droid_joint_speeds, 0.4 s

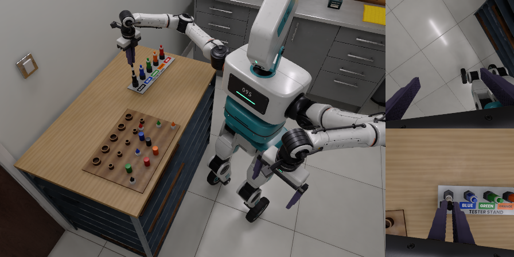R joints 81 103 -66 85 -95 103 -122, 277 -679 186, 2 -11 -99, -97 -24 1, 11. L joints -17 130 35 103 130 -93 32, 388 327 308, 0 0 -100, 0 -100 0, 128. Torso joints 381. Base. Camera 865 448 1129, -43 -46 -78, -74 67 1

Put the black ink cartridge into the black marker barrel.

[-0.10, 0.09, -0.27, 0.09, 0.08, -0.38, 0.05, 1.00, 0.00, 0.01, 0.01, 0.00, 0.01, 0.00, 0.00, 0.00, -0.001, 0.000, 0.000, 0.000]
